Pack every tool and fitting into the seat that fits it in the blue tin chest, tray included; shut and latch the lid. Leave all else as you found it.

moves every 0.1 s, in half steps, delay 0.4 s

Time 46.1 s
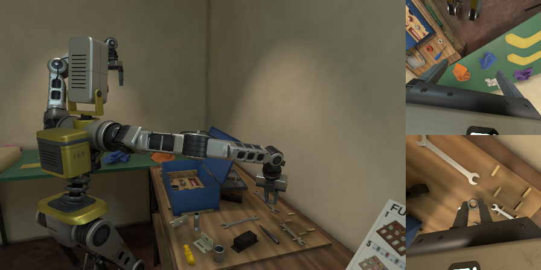C513 R570615465513597523589499454023e494552434 L374507584500600500411500546110e322487548

R409460482500486500500
R399484484499484503500
R395498490500484504500
R396508505501486502500
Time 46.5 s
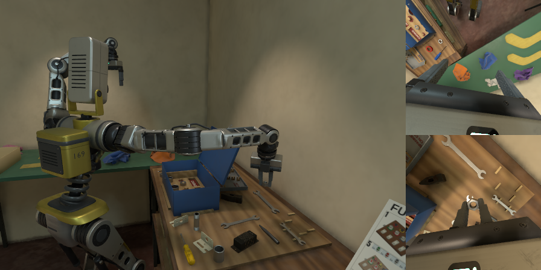C513 R560596463510597523593499464023e489545426 L374507584500600500411500546110e322487548

R400514521501486502500e446486465
R406518541499486503500e464494478
R416522556499486503500
R426524569501486502500
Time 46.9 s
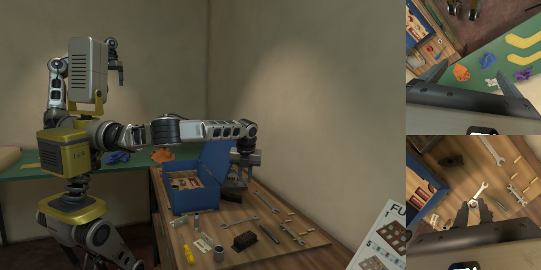C513 R535593460507597523597499475023e470534411 L374507584500600500411500546110e322487548

R436526579501486502500
R443526585501486502500
R447526587501486502500
R448528586501484502500
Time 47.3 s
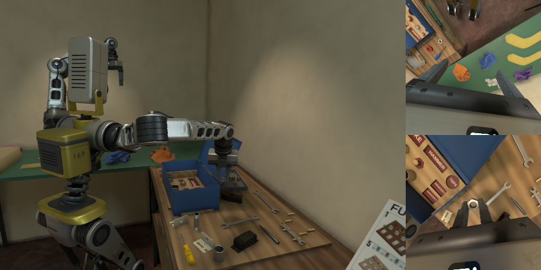C513 R518596470504597523599499484023e464533408 L374507584500600500411500546110e322487548

R450528585503484501500e556528538
R450526585502486499500e559536543
R448526586502486499500e562542553
R448528586501486502500
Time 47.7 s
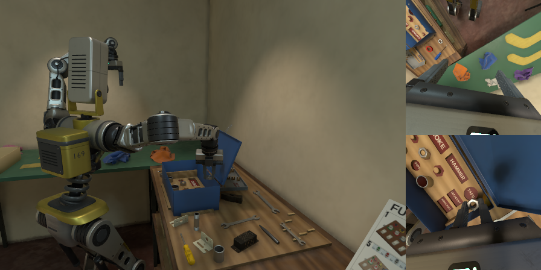C513 R506602488501597523600500495023e471534412 L374507584500600500411500546110e322487548

R448526586501486502500
R450526585502486499500
R450526585502486499500
R450528585500486500500
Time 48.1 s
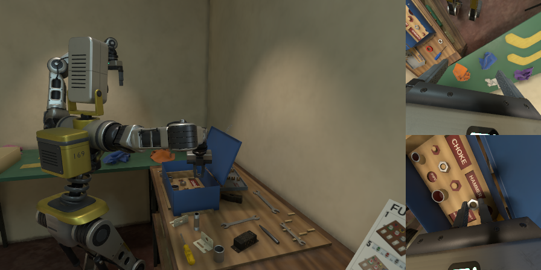C513 R494608507498597524600500507023e484541422 L374507584500600500411500546110e322487548

R450530585502486499500
R450532585503486501500
R454536576503486501500
R465542554502490499500
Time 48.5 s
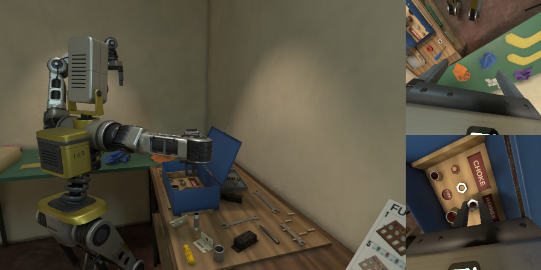C513 R482615529495597524598500519023e499560445 L374507584500600500411500546110e322487548

R480542531502494499500
R493526513
R499508503
hold
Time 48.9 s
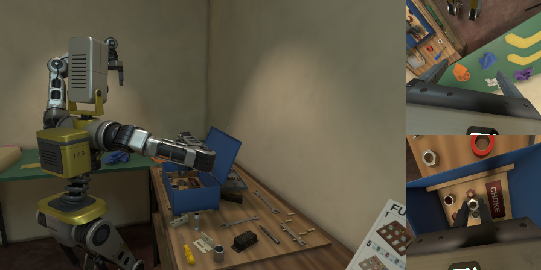C513 R473622544493597524596500528023e501572461 L374507584500600500411500546110e322487548

hold
R499500498498500501500
hold
R500506500
R502512499499500498500
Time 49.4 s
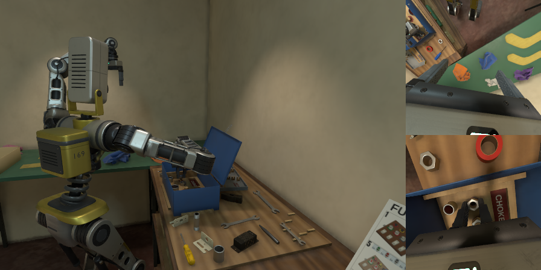C513 R471627547493597525596500529023e500576465 L374507584500600500411500546110e322487548

R500518500
R500518500
R500512500
hold
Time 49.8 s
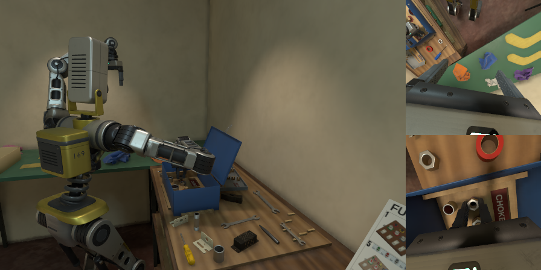C513 R471628546492597524596500529023e500576465 L374507584500600500411500546110e322487548

hold
R500502500500500500524
hold
hold
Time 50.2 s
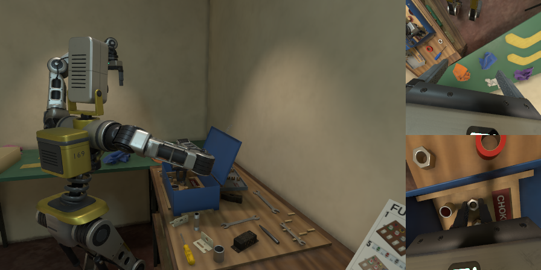C513 R471631547493597524596500529023e499577465 L374507584500600500411500546110e322487548

hold
R502486495
R505460488497498499500
R516442471496496497500
R532440445495494496500
